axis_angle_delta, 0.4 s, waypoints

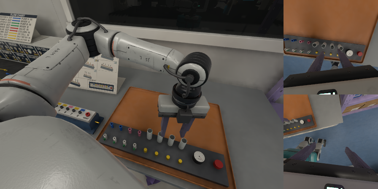R 307 -316 405, 0 0 -100, 0 -100 0, 128. L 382 116 135, 0 1 -100, 61 -79 -1, 58. Base. Head 40 42. Camera 134 54 528, 57 48 -67, 64 -77 0

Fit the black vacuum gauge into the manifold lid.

right position: 0.1 0.1 0.0; rotation: 0.98 0.17 -0.05 0.1
left position: 2.2 -9.2 -1.2; rotation: -0.04 0.01 -1.00 13.7; gripper: 5.8
base: 0.0 0.0 0.0
